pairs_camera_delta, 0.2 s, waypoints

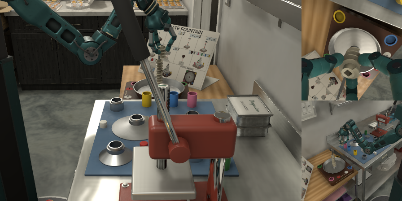R 42 -203 1315, 16 80 57, -98 4 21, 26, tips 0 -22 152, 18 10 152, -18 11 152. Base. Camera 1458, 0 -90 -43

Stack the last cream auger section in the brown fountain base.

position x=-2 y=-42 z=+40 rotation rx=+0.7 ry=-8.1 rz=-3.9 grip=-15 thumb thumb_x=+0 thumb_y=+8 thumb_z=-3 index index_x=-10 index_y=-6 index_z=-4 middle middle_x=+10 middle_y=-8 middle_z=-5
